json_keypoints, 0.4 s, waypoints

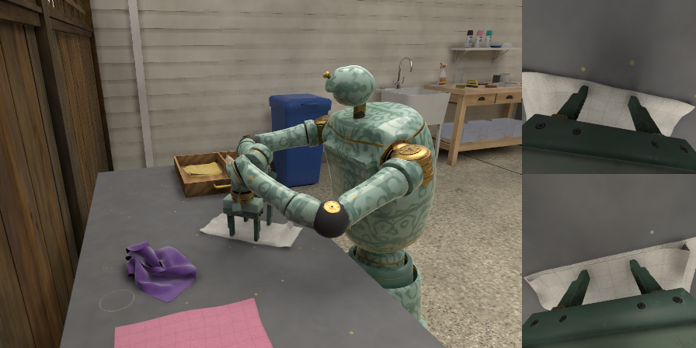R 499 -14 15, 4 6 -100, -76 65 1, 70. L 569 68 16, -4 -6 -100, 76 -65 1, 70. Base. Camera 850 1027 563, -31 -89 -33, -94 33 0
{"right": {"points": [493.7, -21.6, 135.1, 533.0, -43.4, 15.0, 464.3, 15.2, 15.9]}, "left": {"points": [573.3, 74.6, 136.1, 603.0, 38.6, 16.7, 534.5, 97.1, 16.0]}, "base": [0.0, 0.0, 0.000]}

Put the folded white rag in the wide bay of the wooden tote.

{"right": {"points": [495.2, -21.5, 131.4, 531.1, -40.9, 11.2, 467.3, 12.5, 12.3]}, "left": {"points": [573.9, 74.6, 129.7, 600.8, 40.8, 10.3, 537.6, 94.7, 9.7]}, "base": [0.0, 0.1, 0.000]}
